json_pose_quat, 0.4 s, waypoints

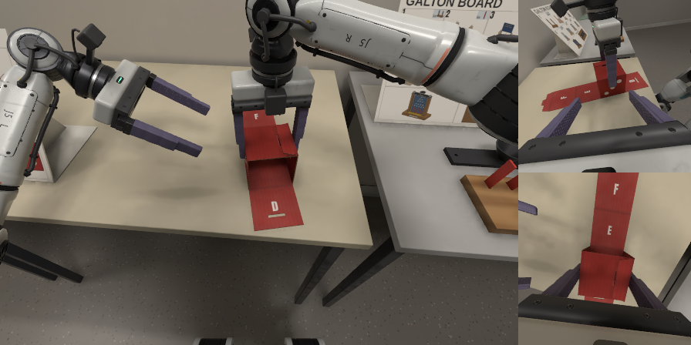R 495 -20 75, 1 0 -100, 14 -99 0, 100. L 514 123 116, 1 -83 -56, -100 -1 0, 114. Base. Head 0 52. Camera 145 0 434, 62 0 -78, 0 -100 0
{"right": {"position": [0.495, -0.020, 0.075], "rotation": [0.001, -0.998, -0.068, -0.004], "gripper": 0.100}, "left": {"position": [0.514, 0.123, 0.116], "rotation": [0.326, 0.628, -0.623, 0.333], "gripper": 0.114}, "base": [0.000, 0.000, 0.000], "head": [0.000, 0.902]}

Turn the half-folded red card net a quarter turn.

{"right": {"position": [0.485, -0.025, 0.076], "rotation": [-0.001, -0.924, -0.383, 0.000], "gripper": 0.095}, "left": {"position": [0.489, 0.157, 0.097], "rotation": [0.339, 0.623, -0.618, 0.339]}}
